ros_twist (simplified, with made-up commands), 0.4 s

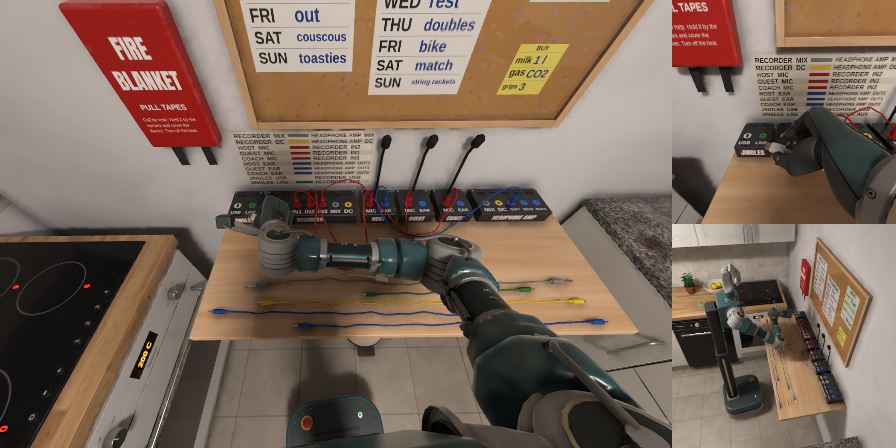R 556 139 1050, 44 53 -73, 89 -38 26, 3, tips 15 34 124, 16 60 125, 7 45 63, -10 43 56, -22 42 51. Base. Head -7 52. Camera 129 -12 1536, 62 -7 -79, -12 -99 0

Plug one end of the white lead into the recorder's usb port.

twist: {linear: {x: 0.009, y: -0.164, z: -0.001}, angular: {x: -0.01, y: 0.00, z: -0.17}}
gripper: {position: 0.000}
thumb: {thumb_x: -0.003, thumb_y: 0.000, thumb_z: 0.002}
index: {index_x: 0.000, index_y: 0.000, index_z: 0.000}
middle: {middle_x: 0.000, middle_y: 0.000, middle_z: 0.000}
ring: {ring_x: 0.000, ring_y: 0.000, ring_z: 0.000}
little: {little_x: 0.000, little_y: 0.000, little_z: 0.000}
cmd_vel: {linear: {x: 0.007, y: 0.069}, angular: {z: 0.160}}
head: {pan: 0.00, tilt: 0.00}
